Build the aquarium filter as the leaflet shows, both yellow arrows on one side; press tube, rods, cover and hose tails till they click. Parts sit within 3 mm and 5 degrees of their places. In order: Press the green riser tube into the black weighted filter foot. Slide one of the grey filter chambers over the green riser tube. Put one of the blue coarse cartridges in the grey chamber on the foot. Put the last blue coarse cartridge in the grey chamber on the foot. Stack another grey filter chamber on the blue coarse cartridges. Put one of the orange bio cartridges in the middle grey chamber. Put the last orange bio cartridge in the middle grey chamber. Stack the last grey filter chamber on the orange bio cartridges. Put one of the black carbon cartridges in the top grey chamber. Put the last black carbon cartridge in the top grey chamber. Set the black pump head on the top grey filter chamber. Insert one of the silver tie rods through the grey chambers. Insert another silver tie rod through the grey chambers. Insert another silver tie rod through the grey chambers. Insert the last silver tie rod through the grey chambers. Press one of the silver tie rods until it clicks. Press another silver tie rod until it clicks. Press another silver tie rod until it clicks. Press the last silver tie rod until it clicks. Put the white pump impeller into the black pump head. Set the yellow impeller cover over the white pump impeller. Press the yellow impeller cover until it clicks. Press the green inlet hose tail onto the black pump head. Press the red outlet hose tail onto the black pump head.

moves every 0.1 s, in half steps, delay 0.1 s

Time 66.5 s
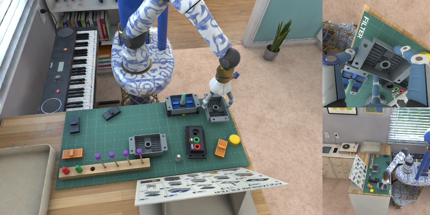C554 R562696401501600500496500400093t500446647i548526647m451527647e506593445

R466426504500582500500
R461440505502584501500
R456448504502586501500
R451452504499586502500
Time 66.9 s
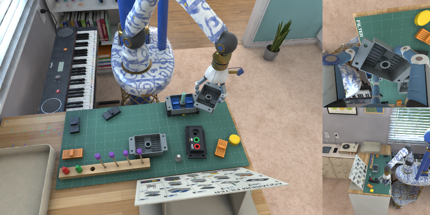C554 R554682402501600501437501422093t500446647i548526647m451527647e498587452

R445456508499584502500
R438460507502582501500i478492497m523491497
R431466507502578501500t500507499i477493497m524492497
R438484507500560503500m525493497
